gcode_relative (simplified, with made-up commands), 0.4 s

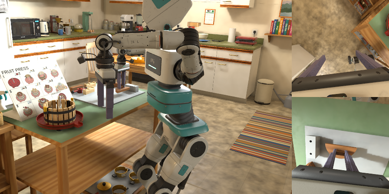R 159 -524 72, 0 0 -100, 84 55 0, 34. L 493 356 244, 0 0 -100, 0 -100 0, 128. Base. Camera 739 1368 630, -36 -88 -30, -93 37 4

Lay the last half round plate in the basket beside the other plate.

T1 G91 G1 X78.5 Y38.4 Z27.2 A0.3 B0.0 C0.5 S0.0
